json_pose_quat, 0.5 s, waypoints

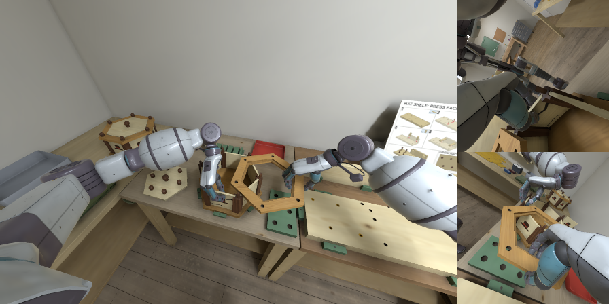R 584 -190 148, 0 -3 -100, 14 99 -3, 40, tips 22 27 153, 34 88 154, 8 88 154. L 488 124 127, -8 -45 -89, 99 -10 -4, 2, tips 21 -44 153, 34 -66 155, 9 -67 154. Base. Head 12 41. Camera 142 17 681, 73 15 -66, 21 -98 0
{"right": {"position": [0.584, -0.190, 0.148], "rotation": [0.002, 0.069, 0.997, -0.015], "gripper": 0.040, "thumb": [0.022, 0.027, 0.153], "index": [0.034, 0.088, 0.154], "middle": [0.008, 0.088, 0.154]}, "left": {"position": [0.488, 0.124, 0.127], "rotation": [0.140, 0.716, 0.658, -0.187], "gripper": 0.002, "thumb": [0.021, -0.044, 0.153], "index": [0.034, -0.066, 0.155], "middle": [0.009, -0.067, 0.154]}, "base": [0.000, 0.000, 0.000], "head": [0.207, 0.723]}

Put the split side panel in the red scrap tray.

{"right": {"position": [0.584, -0.189, 0.148], "rotation": [0.002, 0.069, 0.997, -0.016], "gripper": 0.025, "thumb": [0.024, 0.053, 0.146], "index": [0.033, 0.075, 0.151], "middle": [0.008, 0.074, 0.150]}, "left": {"position": [0.488, 0.123, 0.224], "rotation": [0.141, 0.717, 0.657, -0.186], "gripper": 0.000, "thumb": [0.024, -0.064, 0.146], "index": [0.031, -0.054, 0.150], "middle": [0.008, -0.059, 0.150]}}
